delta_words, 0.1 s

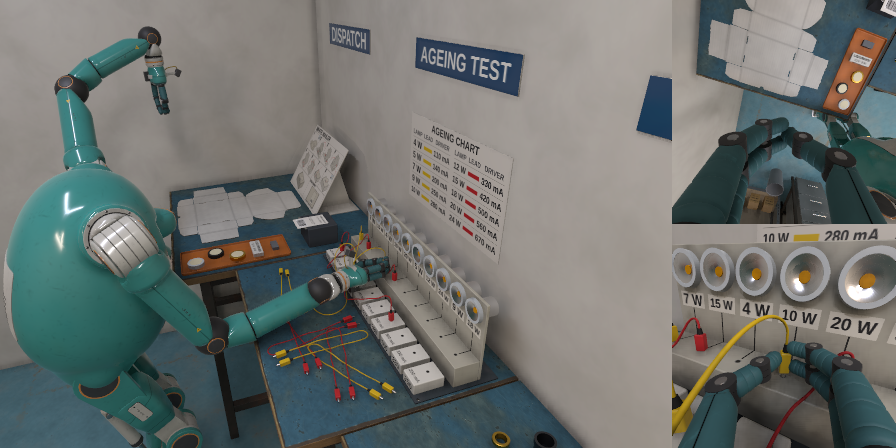R 113 734 1191, 79 1 61, 60 -17 -78, 5, tips 0 -11 145, 12 11 146, -12 12 146. L -617 357 1641, 0 100 0, 54 0 -84, 0, tips 0 6 145, 12 -3 146, -12 -3 146. Base. Camera 824, -2 45 89, 100 3 0

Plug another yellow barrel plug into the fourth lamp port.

R left 1 down 9 tipaway 0 close 5t500511495i500492497m500490496 L right 0 open 1t500498499i500501499m500501499 B500500500
